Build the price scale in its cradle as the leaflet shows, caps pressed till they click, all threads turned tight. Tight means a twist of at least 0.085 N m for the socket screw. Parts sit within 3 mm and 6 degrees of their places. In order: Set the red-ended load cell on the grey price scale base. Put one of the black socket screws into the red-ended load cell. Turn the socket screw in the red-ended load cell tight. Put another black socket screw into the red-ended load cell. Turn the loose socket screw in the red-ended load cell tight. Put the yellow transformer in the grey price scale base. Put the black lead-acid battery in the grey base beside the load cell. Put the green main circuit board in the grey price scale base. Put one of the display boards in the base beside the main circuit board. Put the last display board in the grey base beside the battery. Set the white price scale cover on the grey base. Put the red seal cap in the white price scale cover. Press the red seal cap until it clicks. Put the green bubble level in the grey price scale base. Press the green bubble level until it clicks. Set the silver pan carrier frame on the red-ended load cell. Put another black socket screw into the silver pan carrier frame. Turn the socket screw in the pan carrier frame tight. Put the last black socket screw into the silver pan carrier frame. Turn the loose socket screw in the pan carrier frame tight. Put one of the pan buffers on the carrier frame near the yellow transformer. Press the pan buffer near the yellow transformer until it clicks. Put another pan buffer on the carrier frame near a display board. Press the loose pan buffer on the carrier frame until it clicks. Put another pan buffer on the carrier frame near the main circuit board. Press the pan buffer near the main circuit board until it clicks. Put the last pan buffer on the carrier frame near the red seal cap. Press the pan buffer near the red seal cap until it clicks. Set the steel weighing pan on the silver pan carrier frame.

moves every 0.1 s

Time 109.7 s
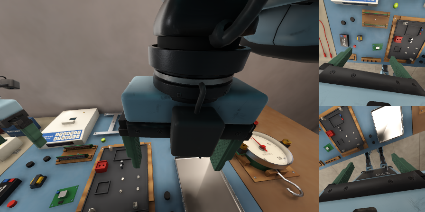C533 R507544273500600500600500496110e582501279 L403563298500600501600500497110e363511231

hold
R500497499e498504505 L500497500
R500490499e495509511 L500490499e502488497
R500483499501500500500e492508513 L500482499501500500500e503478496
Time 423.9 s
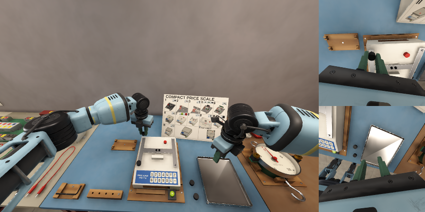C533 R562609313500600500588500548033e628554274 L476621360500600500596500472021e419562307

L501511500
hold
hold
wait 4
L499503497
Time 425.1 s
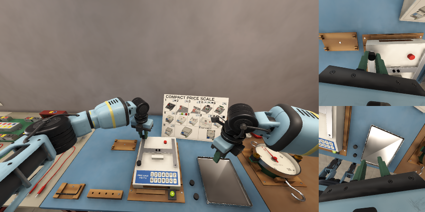C533 R562609313500600500588500548033e628554274 L475626358500600500596500472021e418565306

L500508500
hold
L500502500
hold
hold
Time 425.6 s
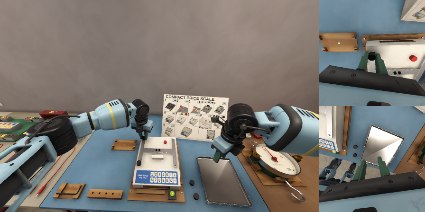C533 R562609313500600500588500548033e628554274 L475628358500600500596500472021e419566306

L500502500500500501510
L500502500500500501509
hold
hold
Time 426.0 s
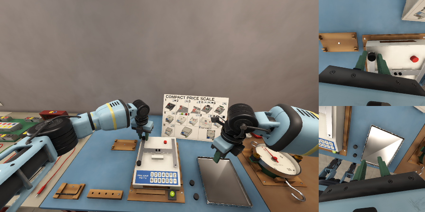C533 R562609313500600500588500548033e628554274 L475628358499600500596500472030e419566306

L500496500
L500493500
L500490500
L500490500
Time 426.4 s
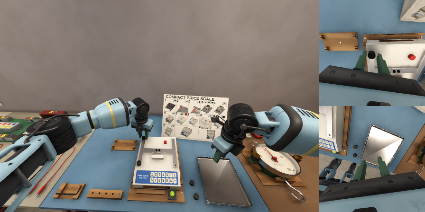C533 R562609313500600500588500548033e628554274 L475626358500600500596500472030e419565306

L500492500
hold
hold
L499500500500500500470
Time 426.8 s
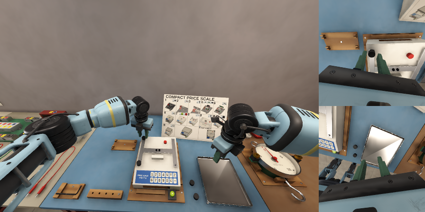C533 R562609313500600500588500548033e628554274 L475624358500600500596500472030e418564306

hold
L500500500
hold
hold
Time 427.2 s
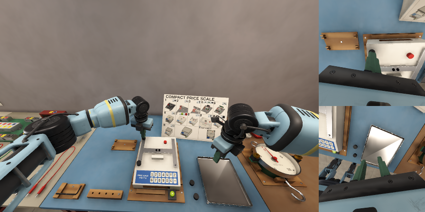C533 R562609313500600500588500548033e628554274 L475624358500600500596500472000e418564306

L500504500
L500507500
L500509500
L500511500
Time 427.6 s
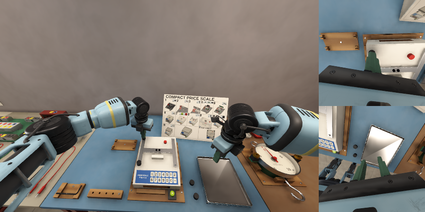C533 R562609313500600501588500548033e628554275 L475625359500600500596500472000e419565307

L500514500
L500517500
hold
L500517500
hold
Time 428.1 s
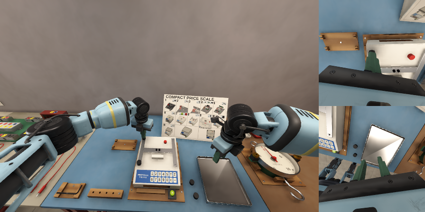C533 R562609313500600500588500548033e628554275 L475625359500600501596500472000e419565307

hold
R497504500500502500507 L500512500
R492510496500506500500 L500508500
R486519490500510500500 L500504500
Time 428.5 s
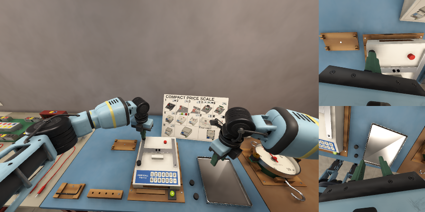C533 R560612311500600500591500542040e627555275 L475625358499600500596501472000e419565307

R482526485500514500500 L500499500
R478533480500516500500 L500492500e497492500
R476535479501517500500 L498485501
R475536477500518500500 L490476501
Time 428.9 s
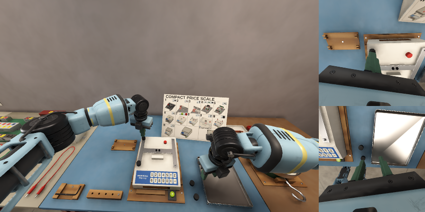C533 R551624303500600501597499523040e623562279 L475621358500600500596501472000e418562306

R475537478500518500500 L482472502500500500536
R478536481500516500500 L470474504
R483535485500513500500 L460481505
R491527491500507500500 L455484506
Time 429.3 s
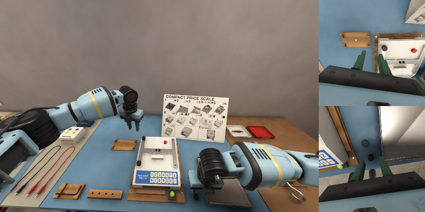C533 R541641294501600500600499498040e616573282 L460610360500600500596500472036e409558304

R496520496500503501500 L454484506e473489489
R499510499500501501500 L456485506
L459487505
L466497504499500500500
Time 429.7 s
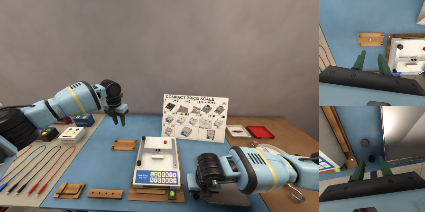C533 R541645294500600500600500496040e615576282 L441604362500600500596500472036e398554300

L475506503
L486513502
L495514501
L499510500
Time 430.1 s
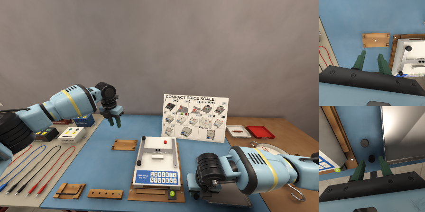C533 R541645294500600500600500496040e615576282 L436608363500600500596500472036e395556298

hold
hold
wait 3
L501501500
hold
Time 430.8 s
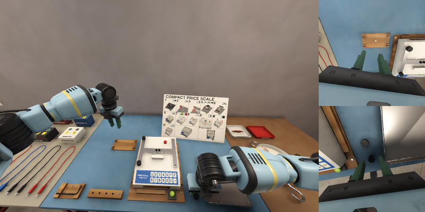C533 R541645294500600500600500496040e615576282 L436609363500600500596500472036e395556298

hold
hold
R500506500
R499512499
R499515498
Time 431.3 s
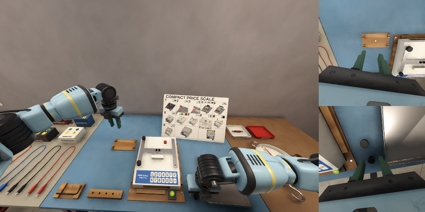C533 R541647294500600500600500496040e615578282 L436609363500600500596500472036e395556298

R499513499
R500508499
R500503500
hold
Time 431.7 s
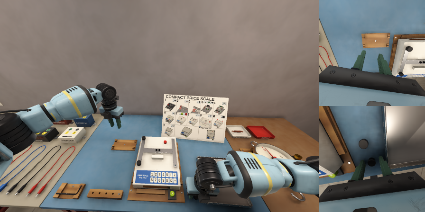C533 R541651294500600500600500496040e614580282 L436609363500600500596500472036e395556298

R500500500500500500460
hold
hold
hold
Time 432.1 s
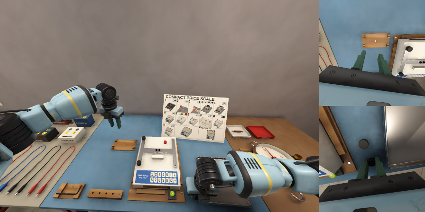C533 R541651294500600500600500496020e614580282 L436609363500600500596500472036e395556298

hold
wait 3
R500493500
R499486502500502500500
R495477506500507500500
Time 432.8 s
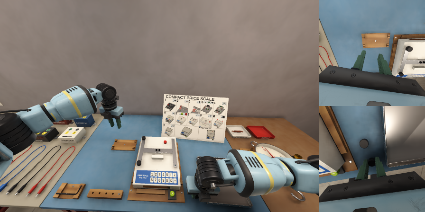C533 R541648294500600500600500495020e614578282 L436609363500600500596500472036e395556298

R491472510500512500500e493487511
R487471515499519500500
R483474520499525500500
R481476523500528500500
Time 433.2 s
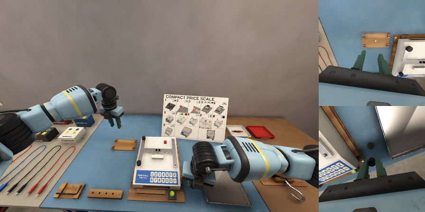C533 R535637300500600500595500469020e610574287 L436609363500600500596500472036e395556298

R481475523500528500500
R481475523500528500500
R481475523500528500500
R482477522500527500500
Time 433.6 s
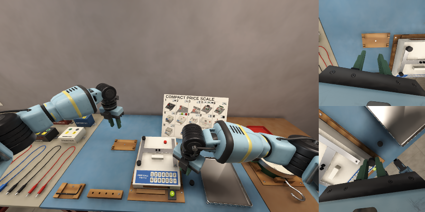C533 R528627309501600500577499436020e601571294 L436609363500600500596500472036e395556298

R484480520500524500500
R487490516500519500500
R491500512501514500500
R495509506501508500500
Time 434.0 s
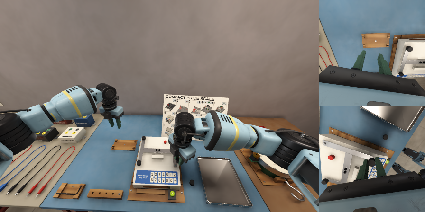C533 R521621318501600499550499413020e594570297 L436609363500600500596500472036e395556298

R498513503
R500509501500501500500
R500503500
hold
